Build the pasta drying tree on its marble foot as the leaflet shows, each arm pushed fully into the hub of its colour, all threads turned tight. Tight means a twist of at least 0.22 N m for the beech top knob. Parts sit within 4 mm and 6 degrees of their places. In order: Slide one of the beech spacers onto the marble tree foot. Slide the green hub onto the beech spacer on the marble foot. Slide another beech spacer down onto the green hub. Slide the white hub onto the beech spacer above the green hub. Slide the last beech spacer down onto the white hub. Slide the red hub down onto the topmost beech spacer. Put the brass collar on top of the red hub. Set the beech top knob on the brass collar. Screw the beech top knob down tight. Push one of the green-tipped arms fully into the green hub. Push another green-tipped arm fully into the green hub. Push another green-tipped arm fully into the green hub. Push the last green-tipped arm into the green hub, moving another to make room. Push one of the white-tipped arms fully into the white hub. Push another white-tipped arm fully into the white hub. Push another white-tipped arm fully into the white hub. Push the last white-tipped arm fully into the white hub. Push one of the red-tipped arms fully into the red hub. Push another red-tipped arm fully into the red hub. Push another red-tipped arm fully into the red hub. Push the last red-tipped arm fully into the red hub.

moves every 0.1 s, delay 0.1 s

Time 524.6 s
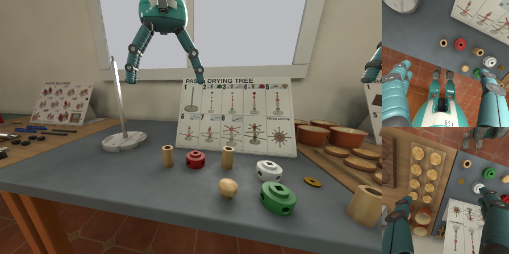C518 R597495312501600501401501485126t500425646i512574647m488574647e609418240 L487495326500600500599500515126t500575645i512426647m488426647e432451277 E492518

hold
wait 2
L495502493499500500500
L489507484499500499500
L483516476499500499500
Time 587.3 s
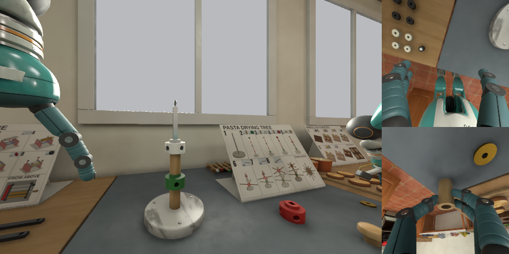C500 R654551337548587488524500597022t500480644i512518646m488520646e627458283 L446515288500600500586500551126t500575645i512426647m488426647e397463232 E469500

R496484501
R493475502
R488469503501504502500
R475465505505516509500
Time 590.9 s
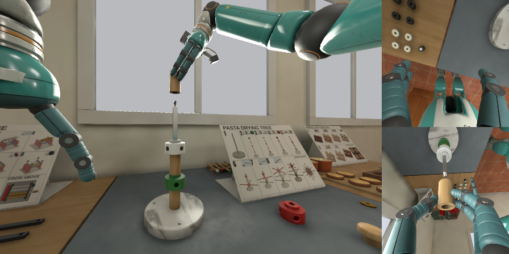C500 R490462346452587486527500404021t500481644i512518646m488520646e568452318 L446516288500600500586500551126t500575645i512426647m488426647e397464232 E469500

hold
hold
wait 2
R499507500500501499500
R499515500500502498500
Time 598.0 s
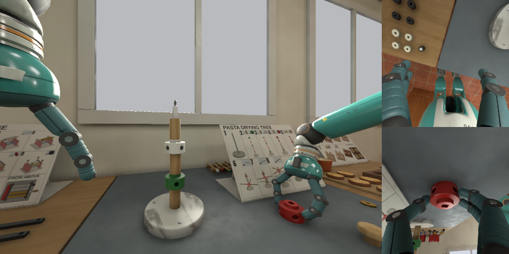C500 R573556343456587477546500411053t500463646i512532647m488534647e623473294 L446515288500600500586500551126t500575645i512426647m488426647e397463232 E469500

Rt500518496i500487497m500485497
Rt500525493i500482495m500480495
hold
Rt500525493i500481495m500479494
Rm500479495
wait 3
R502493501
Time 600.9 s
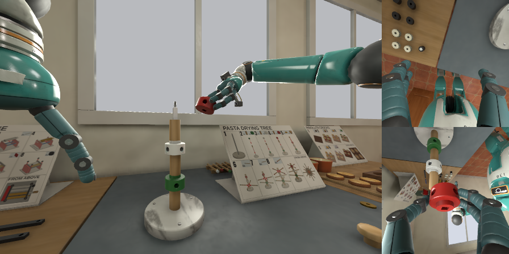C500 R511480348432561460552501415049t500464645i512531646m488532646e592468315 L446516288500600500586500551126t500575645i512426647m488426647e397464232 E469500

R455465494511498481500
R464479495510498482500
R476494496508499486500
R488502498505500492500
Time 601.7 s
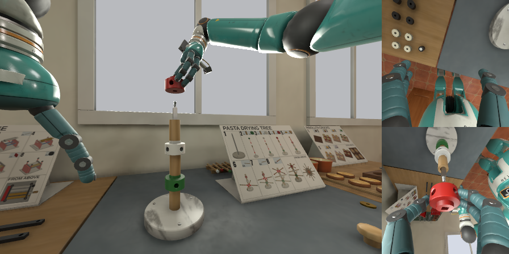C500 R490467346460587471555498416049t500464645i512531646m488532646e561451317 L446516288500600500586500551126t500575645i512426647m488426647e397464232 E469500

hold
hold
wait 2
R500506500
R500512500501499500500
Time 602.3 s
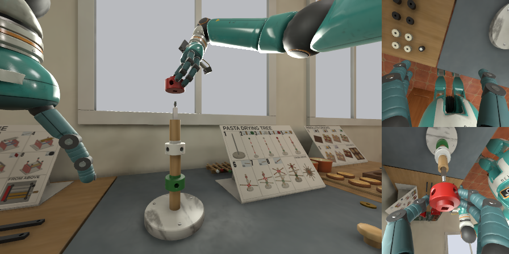C500 R490468346459587471555498417049t500464645i512531646m488532646e561451317 L446516288500600500586500551126t500575645i512426647m488426647e397464232 E469500

R501515501
R501513501
R500510500
R500507499
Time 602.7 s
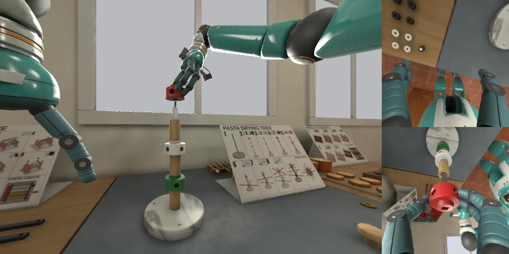C500 R490473346460587472556499417049t500464645i512531646m488532646e564454318 L446516288501600500586500551126t500575645i512426647m488426647e397464232 E469500

R500506500
R500506500
R500504500
hold
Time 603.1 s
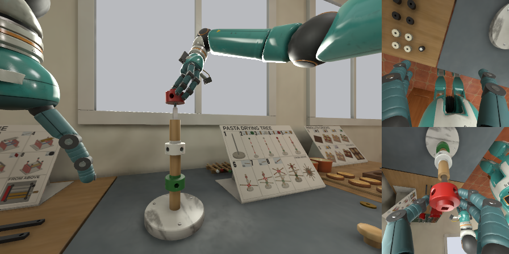C500 R490476346460587472556499417049t500464645i512531646m488532646e565456319 L446516288500600500586500551126t500575645i512426647m488426647e397464232 E469500

hold
R500505500
R500510500
R501512500
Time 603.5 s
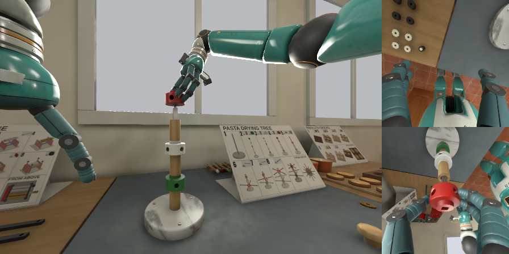C500 R490478346460587472556499417049t500464645i512531646m488532646e565456319 L446516288500600500586500551126t500575645i512426647m488426647e398464232 E469500

R501513500
R500516500500499500500
R500519501499497500500
R500517501499496500500
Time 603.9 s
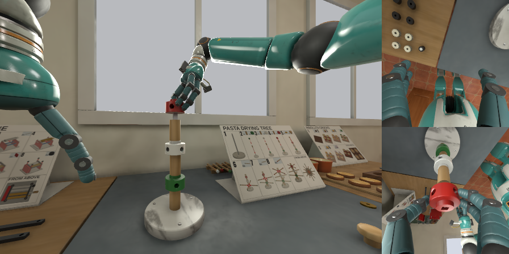C500 R490485346460587471557499418049t500464645i512531646m488532646e567460320 L446516288501600500586500551126t500575645i512426647m488426647e397464232 E469500

R500512501500496500500
R500507501
hold
hold
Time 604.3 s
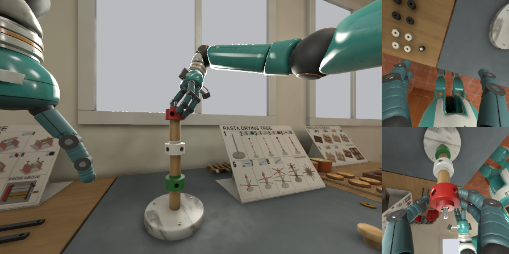C500 R490489346461587469560499420049t500465645i512531646m488532647e567462320 L446516288500600500586500551126t500575645i512426647m488426647e397464232 E469500

Rt500512498i500491499m500489498
Rt500501500i500499500m500499500
Rt500499500i500501500m500501500
Rt500497500i500502500m500502500
R500501500t500497500i500503500m500503500
Rt500492500i500510500m500509500
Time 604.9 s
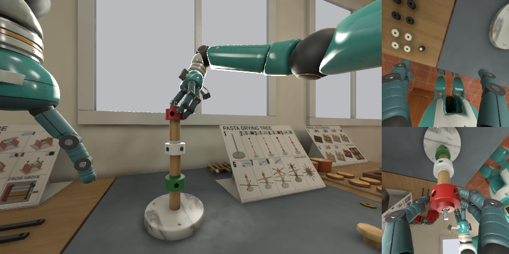C500 R490489347462587469560498420055t500462645i512533646m488535647e567462320 L446516288501600500586500551126t500575645i512426647m488426647e397464232 E469500

Rt500491500i500513500m500512500
Ri500510500m500509500
hold
hold
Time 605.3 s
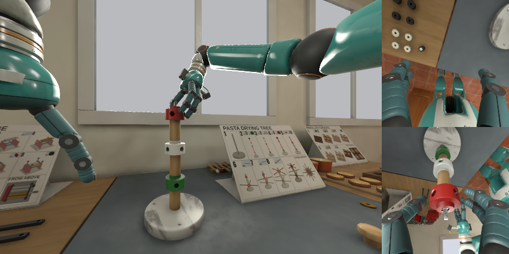C500 R490489346461587469560498420075t500453645i512545647m488545647e567462320 L446516288500600500586500551126t500575645i512426647m488426647e397464232 E469500

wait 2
R507494505
R514488510
R521481516
R525478519
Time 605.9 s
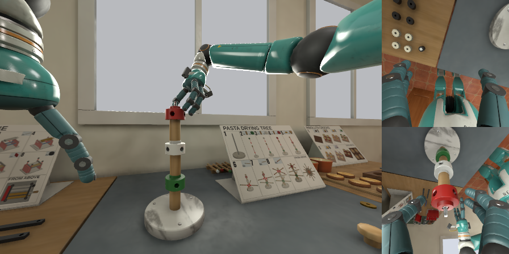C500 R493486349461587469560498420076t500453645i512546647m488546647e568461320 L446516288500600500586500551126t500575645i512426647m488426647e398464232 E469500

R524480517
R518485513
R510492507
hold
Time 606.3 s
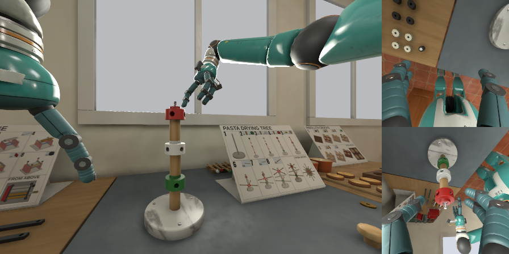C500 R503478356461587469560498420076t500453645i512546646m488546647e566457319 L446516288500600500586500551126t500575645i512426647m488426647e397464232 E469500

hold
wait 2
Rt500496502i500505501m500504501
Rt500488503i500514502m500513502
Rt500480502i500522501m500521501
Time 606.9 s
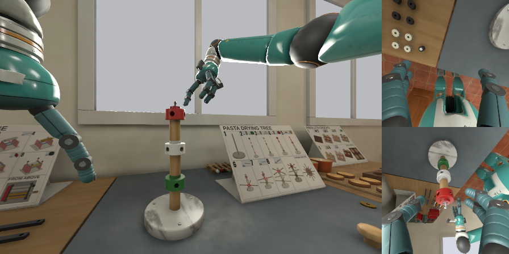C500 R504477356461587469560498420078t500452646i512547647m488547647e566456319 L446516288500600500586500551126t500575645i512426647m488426647e397464232 E469500

Rt500478499i500522499m500519499
Ri500515498m500516498
Rt500491497m500509498
Rt500497499
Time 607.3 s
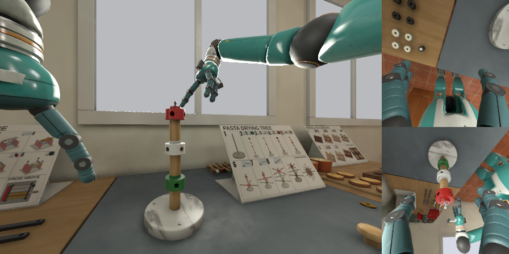C500 R504477356461587469560498420125t500428647i512571647m488569648e566456319 L446516288500600500586500551126t500575645i512426647m488426647e397464232 E469500

hold
R502500500500501500500t500505500i500496500m500496500
R512501501498506500500t500513500i500488500m500488500
R526504503495513499500m500488500
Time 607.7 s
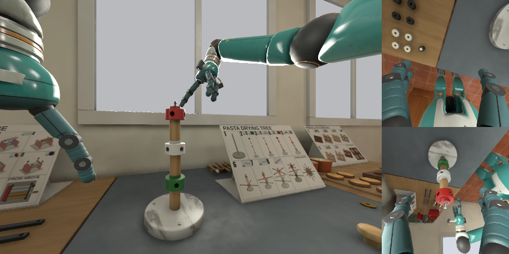C500 R504477356461587469560498420126t500426646i512573647m488573647e567456319 L446516288501600500586500551126t500575645i512426647m488426647e398464232 E469500

R541513503494517500500t500510500i500490500m500489500
R551522503493518500500t500507500i500489500m500489500e558510489
R555527503492517500500t500505500i500489500m500489500
R554527502493516499500t500505500i500489500m500489500
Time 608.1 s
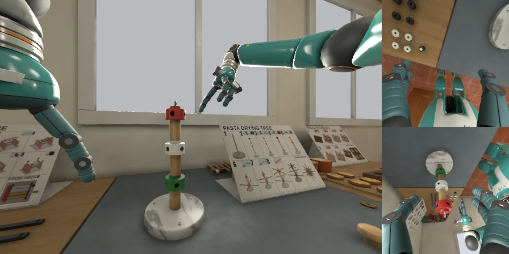C500 R520482357455585472539491409100t500441646i512558647m488557647e585459316 L446516288501600500586499551126t500575645i512426647m488426647e397464232 E469500

R553524501494516498500t500506500i500489499m500489498
R554527501493516497500t500507499i500489494m500489493
R554527502493516496500t500508500i500488489m500488488
R554526502493516495500t500509498i500488485m500488486
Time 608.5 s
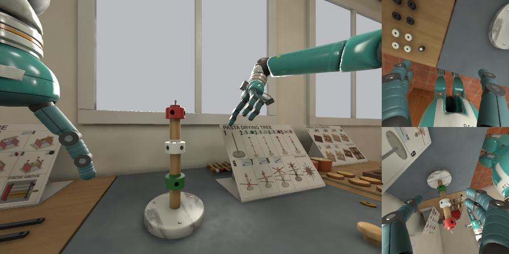C500 R544494358450583475515480403078t500448646i512543645m488543644e605462307 L446515288501600500586499551126t500575645i512426647m488426647e397463232 E469500

R554526501493515494500t500509494i500496493m500496493
R554525501494515493500t500509491i500497494m500497495
R553524500495516492500t500510488
R554525500495516491500t500510492i500499499m500499499
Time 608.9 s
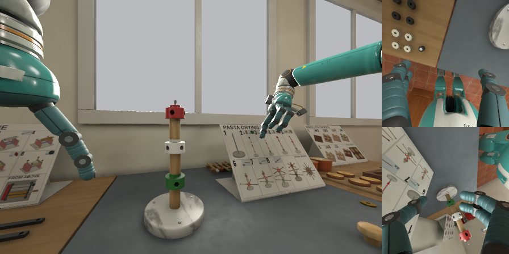C500 R568505359452585479490470405056t500459640i512533633m488533632e615463299 L446515288501600500586500551126t500575645i512426647m488426647e397463232 E469500

R554524500495516490500t500508500i500495498m500495498
R554524500495517490500t500498501i500499500m500499500
R554524500496518489500t500500497i500500499
R553524499497518488500t500503496i500497499m500497499
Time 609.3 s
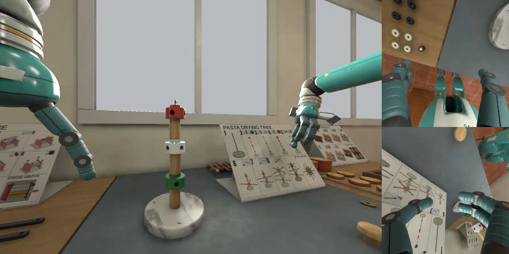C500 R592516359459590483462466414044t500468635i512529630m488529630e620462294 L446515288501600500586500551126t500575645i512426647m488426647e397463232 E469500

R554524499497518487500t500500497i500501500m500501500
R554524498498519487500t500500498m500502500
R552525498499520486500
R553526498500521485500
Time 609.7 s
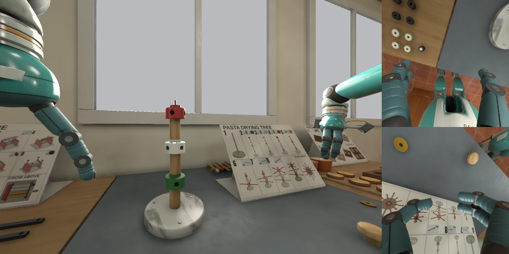C500 R616527358472595489434472431044t500468630i512530630m488529630e622463291 L446515288501600500586500551126t500575645i512426647m488426647e397463232 E469500

R551529498501523484500
R546529498503523484500
R533527498503519487500
R518522498503514492500
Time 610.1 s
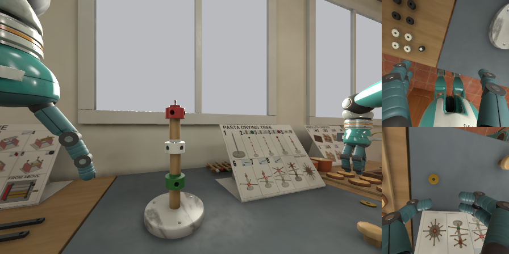C500 R639539357492600497410491458045t500468629i512531630m488531630e624464290 L446515288501600500586500551126t500575645i512426647m488426647e397463232 E469500

R507514500502509496500
R503507500501505498500
hold
hold
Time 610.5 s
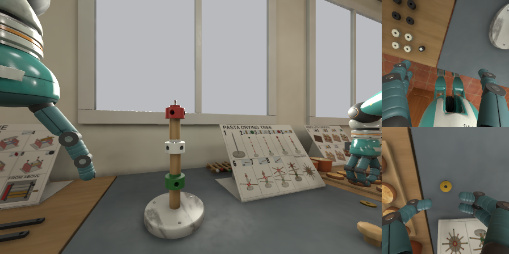C500 R645546357500600500404500472045t500468629i512531630m488531630e625465289 L446515288501600500586500551126t500575645i512426647m488426647e397463232 E469500

hold
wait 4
R500511498
R500522497
R500526497
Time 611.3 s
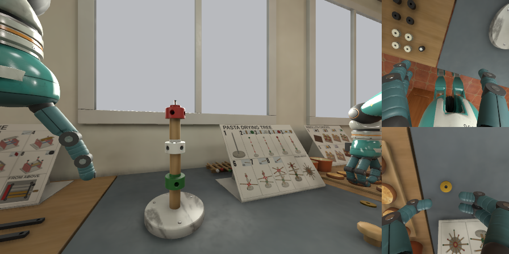C500 R645548357500600500404500472045t500468629i512531630m488531630e625465289 L446515288500600500586500551126t500575645i512426647m488426647e397463232 E469500

R500523497
R499517498
R500512499
R501510500500500499500
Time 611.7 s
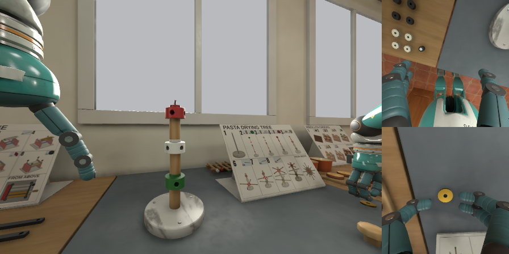C500 R644557356500600500404500472045t500468629i512531630m488531630e624469291 L446515288501600500586500551126t500575645i512426647m488426647e397463232 E469500

R500510500
R500508500
R500506500
hold
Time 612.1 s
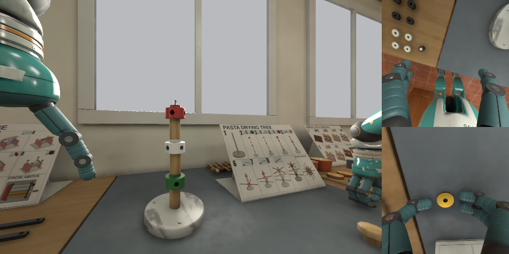C500 R645562356500600500404500472045t500468629i512531630m488531630e624471292 L446515288500600500586500551126t500575645i512426647m488426647e397463232 E469500

hold
R500500500
hold
Rt500506500i500496500m500496500
Ri500495500m500495500
hold
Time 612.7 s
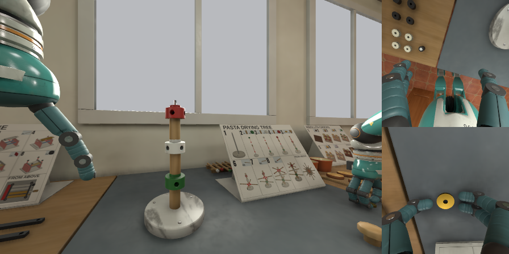C500 R645563356500600500404500472041t500471630i512529630m488529630e624471292 L446515288500600500586500551126t500575645i512426647m488426647e397463232 E469500

Rt500503500i500495500m500495500
Rt500502500i500495500m500495500
Rt500502500i500495500m500495500
Rt500502500i500495500m500495500
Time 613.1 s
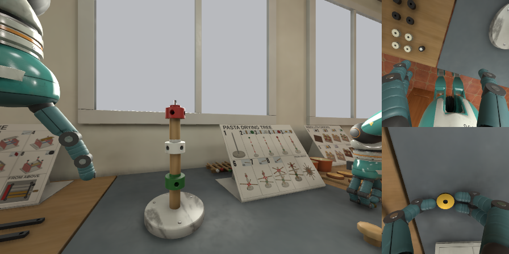C500 R645563356500600500404500472031t500475630i512523630m488523630e624471292 L446515288500600500586500551126t500575645i512426647m488426647e397463232 E469500

Rt500503500i500495500m500495500
Rt500503500i500495500m500495500
Rt500504499i500495500m500495500
Rt500500499i500499500m500500501
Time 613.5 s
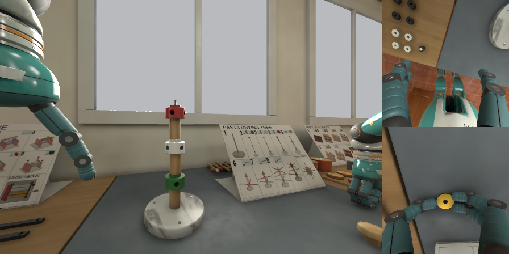C500 R645563356500600500404500472024t500477630i512518631m488518631e624471292 L446515288500600500586500551126t500575645i512426647m488426647e397463232 E469500

Rt500501499i500499499m500499499
Rt500503498i500497498m500497498
Rt500502499i500498498m500498498
Rt500504499i500496499m500496499
hold
Rt500505498i500495498m500495498
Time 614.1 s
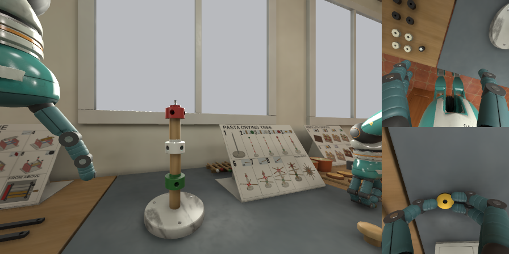C500 R645563356501600500404500472023t500478629i512518630m488518630e624471292 L446515288500600500586500551126t500575645i512426647m488426647e397463232 E469500

hold
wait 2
R500497500
R500494500
R500490501
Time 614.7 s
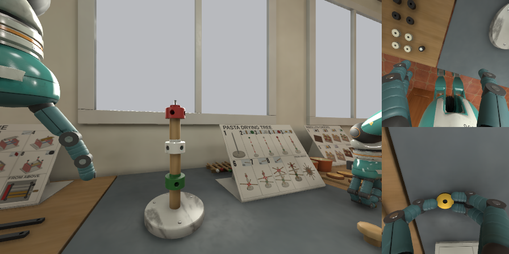C500 R644562356501600500404500472023t500478629i512518631m488518631e624471292 L446515288501600500586500551126t500575645i512426647m488426647e397463232 E469500

R499487501500500501500
R495479501499500502500
R488472503497501504500
R474467506493501509500
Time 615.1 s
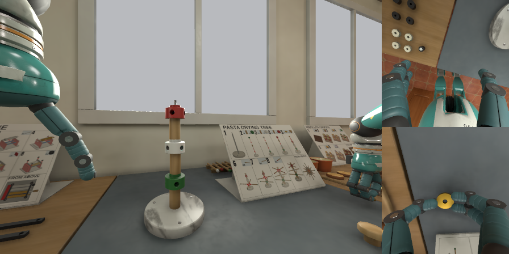C500 R644556356499600499404499472023t500478629i512518631m488518631e624468291 L446515288500600500586500551126t500575645i512426647m488426647e397463232 E469500

R461467509490501513500e488503516
R453469510490502514500
R451471509490502514500
R450471508490502513500
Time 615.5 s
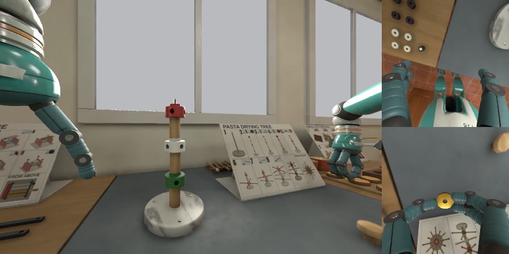C500 R628541359482598487405480476023t500478629i512518631m488518631e620467296 L446515288501600500586500551126t500575645i512426647m488426647e396463233 E469500

R449475506490501512500
R449476506491501511500
R449476505492502510500
R448476504493502509500
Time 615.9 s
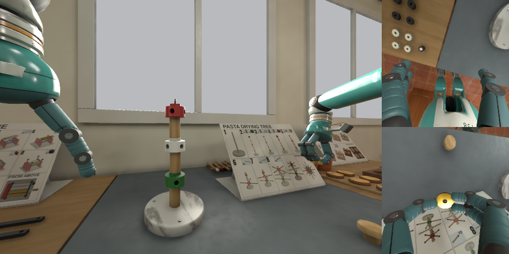C500 R605529362464590475410459482023t500478629i512518631m488518631e613470303 L446514288500600500586500551126t500575645i512426647m488426647e397463233 E469500

R448475503493502508500
R448476502494501507500e484494509
R447476501495501506500
R448475500496502504500
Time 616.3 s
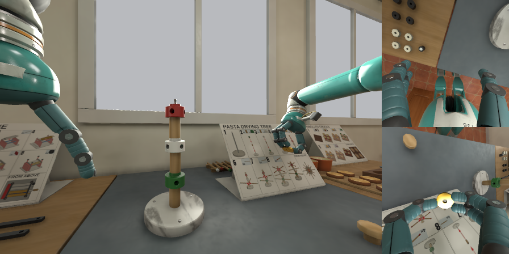C500 R585519363454583468415448489023t500478629i512518631m488518631e607469308 L446514288500600500586500551126t500575645i512426647m488426647e397463232 E469500

R447478499496502502500
R447475499498502502500
R448475497498502501500
R448474496499502499500
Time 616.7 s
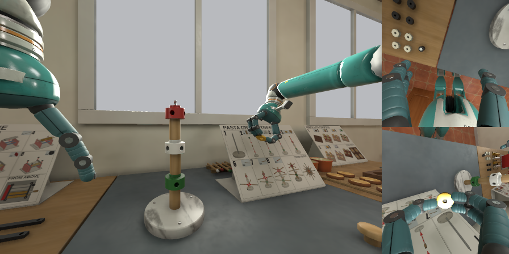C500 R558508363449578464418443494023t500478629i512518631m488518631e601466310 L446516288501600500586500551126t500575645i512426647m488426647e397463232 E469500

R447474495501502497500
R448474493502502495500
R448474491503502494500
R448473490504502492500
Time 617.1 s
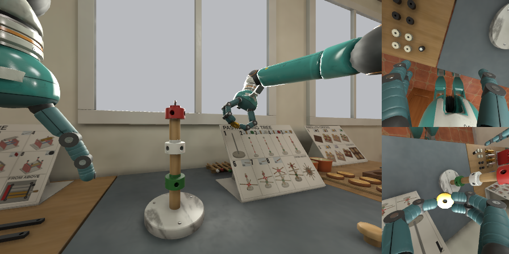C500 R535497360452581466415447496023t500478629i512518631m488518631e594462313 L446515288500600500586500551126t500575645i512426647m488426647e397463232 E469500

R448473489506502490500
R448474486508502487500
R448474484509503484500
R448475481512504481500
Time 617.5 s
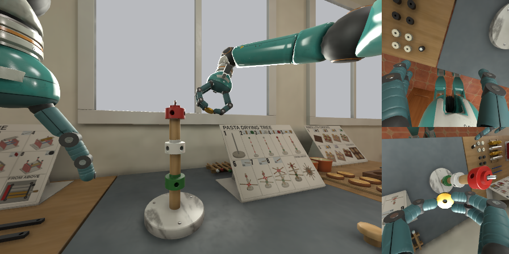C500 R512485356464590475408462495023t500478629i512518631m488518631e579454316 L446515288500600500586500551126t500575645i512426647m488426647e397463232 E469500

R450478479515504479500
R462488481513503481500e453474489
R476498486510503486500e468481490
R488502493506502492500t500505499i500494497m500495497e483489493
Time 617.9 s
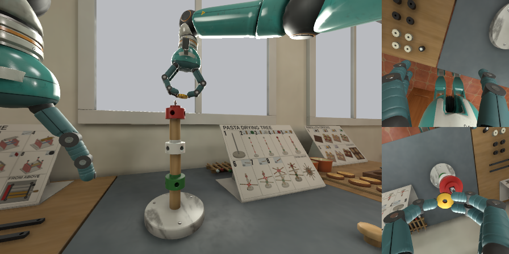C500 R492477348492599494400492496023t500478629i512518631m488518631e557442314 L446515288500600500586500551126t500575645i512426647m488426647e397463232 E469500

R496502497503501496500e492493496
R499500499e497495497
Re499499499
hold
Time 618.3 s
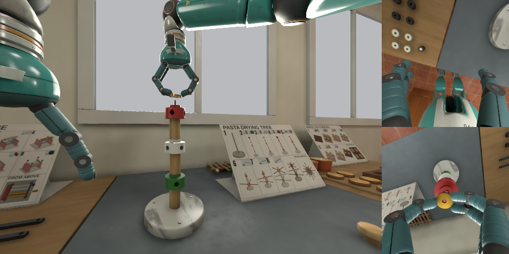C500 R489477346500600500400500498022t500477631i512517630m488517630e552438311 L446515288500600500586500551126t500575645i512426647m488426647e397463232 E469500

hold
hold
Rt500507497i500496499m500496499
hold
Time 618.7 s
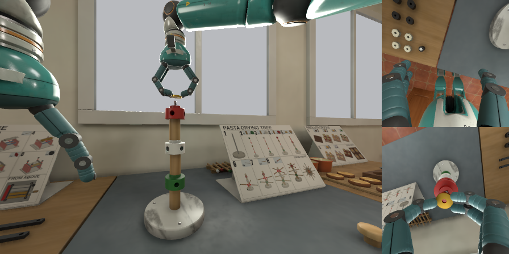C500 R489478346500600500400500498022t500477631i512517630m488517630e552438311 L446516288501600500586500551126t500575645i512426647m488426647e397464232 E469500

hold
R498503499
R497506499
R498507499
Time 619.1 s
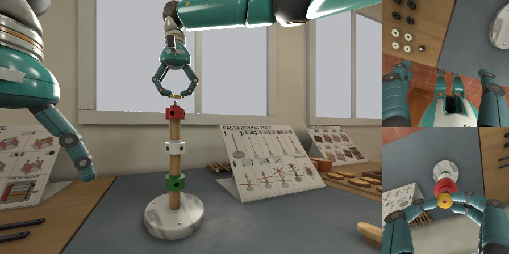C500 R489478346500600500400500498022t500478631i512517631m488517630e552439311 L446516288500600500586500551126t500575645i512426647m488426647e397463232 E469500

R499506500
R500505500
R500504500
hold
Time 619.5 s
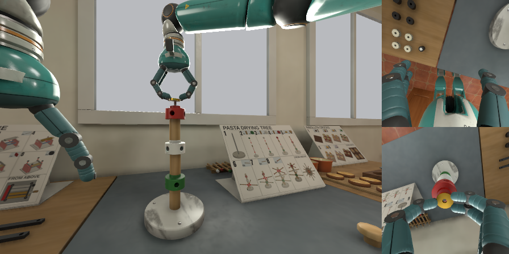C500 R488480345500600500400500498022t500478631i512517631m488517630e552439312 L446516288500600500586500551126t500575645i512426647m488426647e397463232 E469500

R500504500
hold
hold
hold
